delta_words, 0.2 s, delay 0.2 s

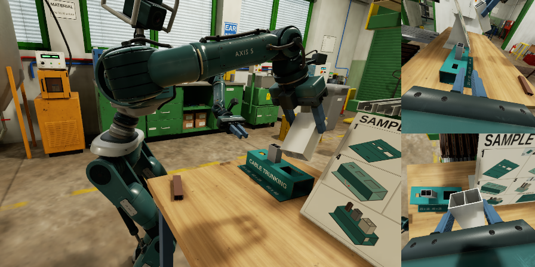R 267 139 504, 49 86 13, 54 -18 -82, 59. L 174 263 785, 37 23 -90, -92 0 -39, 16. Base. Camera 371, 1 32 95, 100 -4 0

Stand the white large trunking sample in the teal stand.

R right 33 down 10 away 77 tipaway 15 cw 8 tipright 5 close 10 L right 0 tipaway 0 B500500500
